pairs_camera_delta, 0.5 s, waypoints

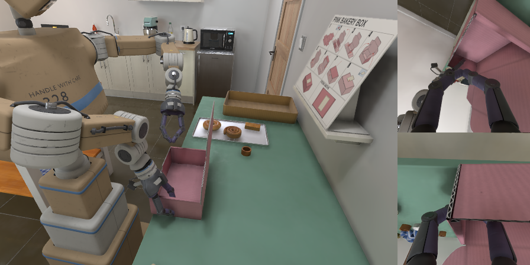R -82 239 654, 42 83 36, 19 -48 86, 3, tips 0 -12 144, 0 8 143. L -96 23 758, 0 98 -22, 92 8 38, 0, tips 0 5 145, 0 -7 147. Base. Camera 573, 2 -85 -52

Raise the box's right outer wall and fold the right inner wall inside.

R: position x=+30 y=+5 z=-4 rotation rx=+0.0 ry=-0.5 rz=-0.2 grip=-3 thumb thumb_x=+0 thumb_y=+19 thumb_z=-9 index index_x=+0 index_y=-26 index_z=-14 | L: position x=-17 y=-82 z=+90 rotation rx=+8.6 ry=-29.4 rz=+2.8 thumb thumb_x=+0 thumb_y=-1 thumb_z=-1 index index_x=+0 index_y=+3 index_z=-2 | base forward=+0 left=+0 turn_left=+0.0
